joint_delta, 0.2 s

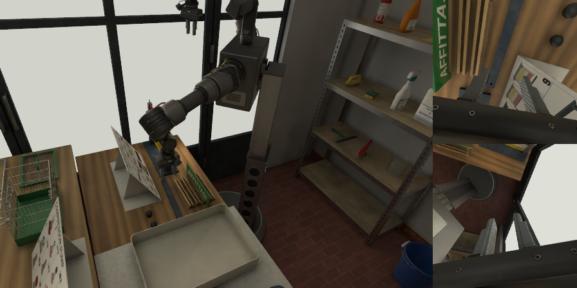R joints 153 17 -105 109 -73 58 -72, 377 -114 747, 0 0 -100, 97 -26 0, 29. L joints 71 65 -123 121 -47 -31 93, 290 404 178, 1 0 -100, 69 73 0, 53. Torso joints 915. Base. Camera -186 1386 1165, 19 -79 -59, -95 -29 7

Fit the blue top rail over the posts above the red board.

R499501497499500499497500 L446512490473566483395500 B500500500
